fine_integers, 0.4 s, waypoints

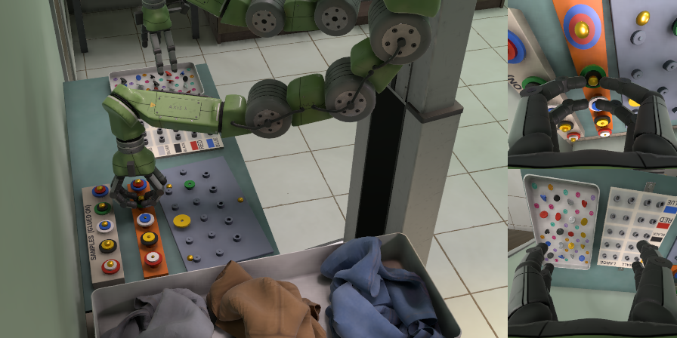R 395 -419 164, 0 0 -100, 0 100 0, 126, tips 18 -74 147, 18 74 147, -18 74 147, -18 -74 147. L 573 -12 38, 1 16 -99, -94 35 5, 17, tips 18 17 131, 18 -16 131, -18 -13 131, -18 13 131. Base. Camera 803 1208 1174, -30 -70 -65, -92 38 0
39491,-41875,16378,-1,-31403,-19,12610,1842,-7385,14667,1842,7367,14673,-1842,7366,14673,-1842,-7367,14672,57314,-1211,3768,-17311,24985,1937,1658,1837,1664,13102,1842,-1594,13107,-1842,-1257,13054,-1842,1259,13052,0,0,0

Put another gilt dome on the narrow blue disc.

39508,-41829,16394,-2,-31408,-2,12610,1842,-7381,14669,1842,7362,14674,-1842,7362,14674,-1842,-7362,14674,57391,-1121,4547,-17308,24984,1938,1564,1837,1633,13108,1842,-1599,13105,-1842,-1554,13059,-1842,1541,13051,-1,5,-1
